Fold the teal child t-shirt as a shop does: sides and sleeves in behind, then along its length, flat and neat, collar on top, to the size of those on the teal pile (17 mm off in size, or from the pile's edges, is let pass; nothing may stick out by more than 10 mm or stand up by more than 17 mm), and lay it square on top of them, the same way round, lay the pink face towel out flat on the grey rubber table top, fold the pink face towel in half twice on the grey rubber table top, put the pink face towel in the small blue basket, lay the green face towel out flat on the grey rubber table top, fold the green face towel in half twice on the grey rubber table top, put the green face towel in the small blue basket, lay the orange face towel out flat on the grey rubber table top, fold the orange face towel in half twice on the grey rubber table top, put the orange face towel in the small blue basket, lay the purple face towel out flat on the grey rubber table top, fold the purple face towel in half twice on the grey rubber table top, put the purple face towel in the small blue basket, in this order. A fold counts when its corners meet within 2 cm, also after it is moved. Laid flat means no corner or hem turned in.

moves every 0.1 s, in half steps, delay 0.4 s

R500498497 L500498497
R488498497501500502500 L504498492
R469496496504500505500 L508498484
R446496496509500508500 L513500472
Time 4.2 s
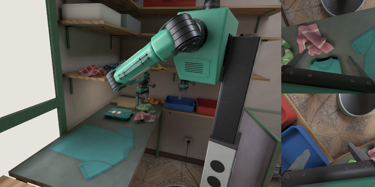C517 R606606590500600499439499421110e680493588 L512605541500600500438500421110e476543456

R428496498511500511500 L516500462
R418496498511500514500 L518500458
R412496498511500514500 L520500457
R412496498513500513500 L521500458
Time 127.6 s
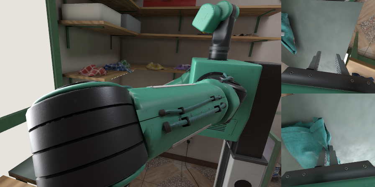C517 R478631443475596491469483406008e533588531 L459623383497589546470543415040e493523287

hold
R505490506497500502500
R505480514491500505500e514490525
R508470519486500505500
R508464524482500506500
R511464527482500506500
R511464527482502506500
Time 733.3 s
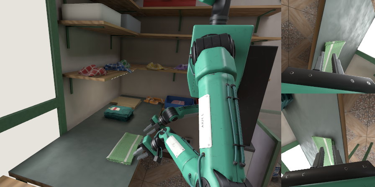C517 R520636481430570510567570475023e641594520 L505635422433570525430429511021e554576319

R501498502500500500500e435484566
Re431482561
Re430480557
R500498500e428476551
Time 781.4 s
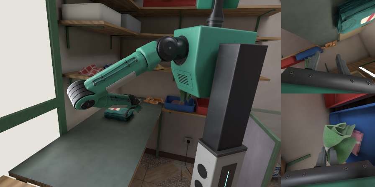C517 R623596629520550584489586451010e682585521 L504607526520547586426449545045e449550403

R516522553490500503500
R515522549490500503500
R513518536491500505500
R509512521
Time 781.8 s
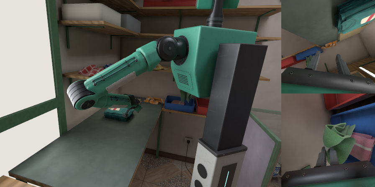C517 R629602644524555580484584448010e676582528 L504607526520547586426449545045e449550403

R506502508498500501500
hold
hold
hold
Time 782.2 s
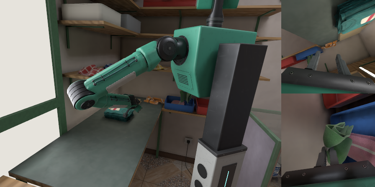C517 R631606654523561576482579442010e672579535 L504607526520547586426449545045e449550403

hold
R502498499498500501500
hold
R502498499
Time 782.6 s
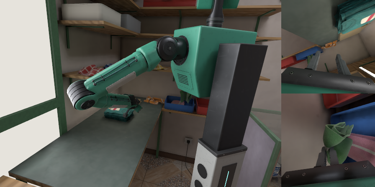C517 R632607654523561576482579441010e672578536 L504607526520547586426449545045e449550403

hold
R502504499498500501500
R501514502494500502500
R502526503488500504500
R502534499484500505500
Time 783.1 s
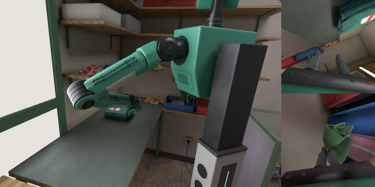C517 R632607654522562575482579441010e672578536 L504607526520547586426449545045e449550403

R497536490484498505500
R493532475484498505500
R492530463485500504500
R490530457485500504500
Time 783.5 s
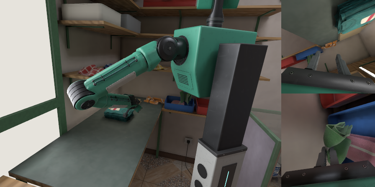C517 R632610655522565573481576437010e671578537 L504607526520547586426449545045e449550403

R488530459485500504500
R491530462485500504500
R492532463484500505500
R491532466484500505500
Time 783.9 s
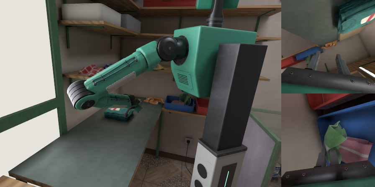C517 R630618651519574565480567429010e670579536 L504607526520547586426449545045e449550403

R493532468485502504500
R491532466486502505500
R491532466488500504500
R491532466488500504500
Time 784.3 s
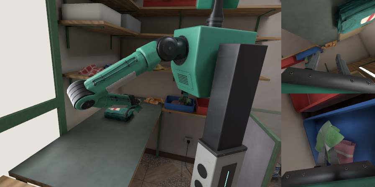C517 R628625642516581556478558422010e670581533 L504607526520547586426449545045e449550403

R494528469490500503500
R494520476492500503500
R496512485494500502500
R499504493
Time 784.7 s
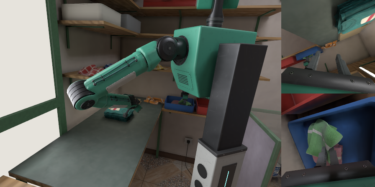C517 R626631636514587548476550417010e669583531 L504607526520547586426449545045e449550403

hold
hold
R505484506504500499500
R507468512510500497500
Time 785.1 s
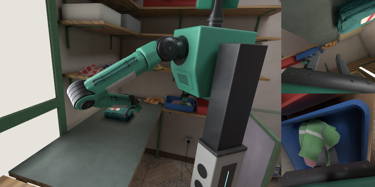C517 R624637630512590542475544414010e668584529 L504607526520547586426449545045e449550403

R509454521516500495500
R508446527519500495500
R509442531524500494500
R510442535525500493500
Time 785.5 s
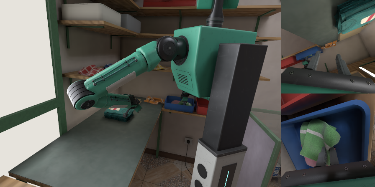C517 R625635631513589544475546415010e669584529 L504607526520547586426449545045e449550403

R509444538527500492504
R505444539528500491500
R499444538528500491500
R496444534525500493500
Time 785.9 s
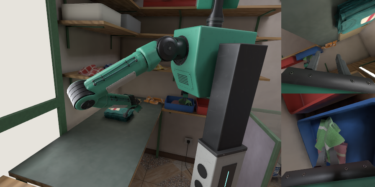C517 R626626637516582555477557421010e671583530 L504607526520547586426449545045e449550403

R496454524519500495500
R495468514513500497500
R498482507
hold
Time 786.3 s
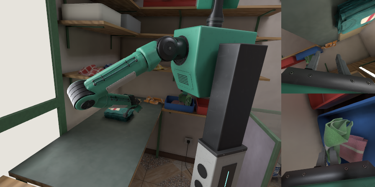C517 R627614645521568570481573434009e671581532 L504607526520547586426449545045e449550403

R502496499502500499500
hold
hold
hold
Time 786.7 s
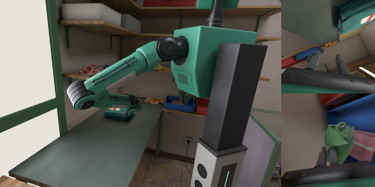C517 R626607649522561576483580442009e671580534 L504607526520547586426449545045e449550403

hold
L502504499
Re502508506 L502512499e500514503
Re505516509 L502518496e497522502
